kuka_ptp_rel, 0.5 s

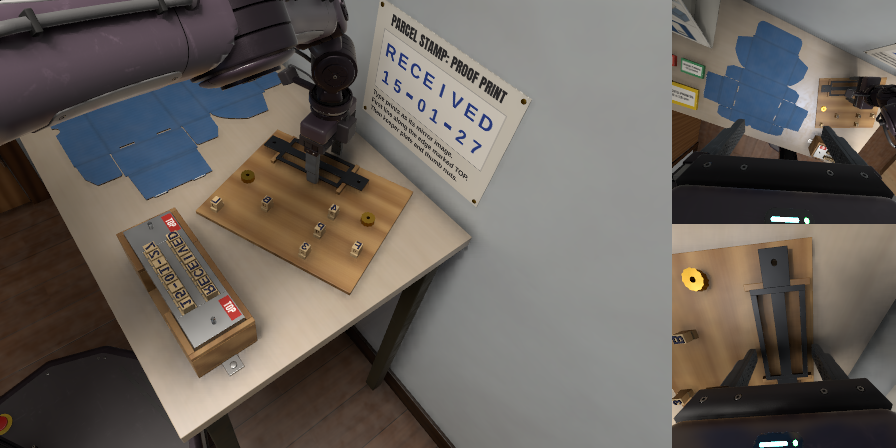R joints 82 2 -128 35 -59 25 33, 628 -134 30, 0 0 -100, 98 18 0, 78. L joints 134 13 -133 73 -77 49 143, 571 154 396, 0 0 -100, 9 -100 0, 110. Torso joints 786. Base. Camera 145 -501 635, 51 34 -79, 64 -76 8

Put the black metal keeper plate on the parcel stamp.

R: PTP_REL {A1 -0.42, A2 -0.29, A3 -0.28, A4 -0.84, A5 0.17, A6 0.50, A7 -0.26}
R: GRIP(29.9)
